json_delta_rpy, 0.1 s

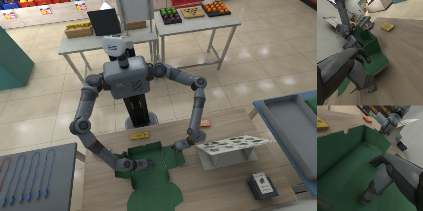R 561 -39 796, 2 4 -100, 4 100 4, 96, tips 17 -13 121, 29 107 123, 6 107 125, -13 40 67. L 528 232 843, 9 -13 -99, 5 99 -13, 25, tips 18 -18 107, 27 -76 109, 6 -44 75, -13 -41 66. Base. Camera 846 36 1975, -54 12 -83, 26 96 -4

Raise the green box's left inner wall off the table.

{"right": {"grip": 0.93}, "left": {"position": {"x": 0.4, "y": 6.4, "z": 0.8}, "rotation": {"roll": -0.8, "pitch": 0.1, "yaw": 0.0}, "grip": 0.27}}
